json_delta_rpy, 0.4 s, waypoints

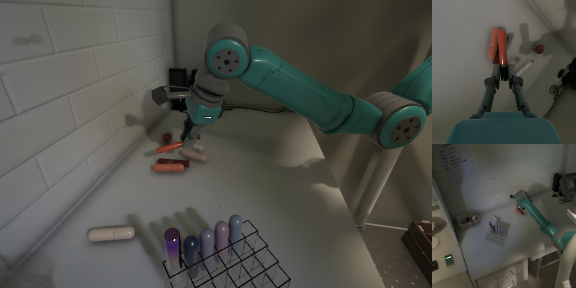R 1011 142 88, 39 -22 -90, 46 -80 39, 15. Camera 872 608 350, 13 -86 -49, -99 -16 3

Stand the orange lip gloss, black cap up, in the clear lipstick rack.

{"arm": {"position": {"x": -48.5, "y": 44.2, "z": 22.7}, "rotation": {"roll": -18.3, "pitch": 8.4, "yaw": 16.3}, "grip": 0.00}}
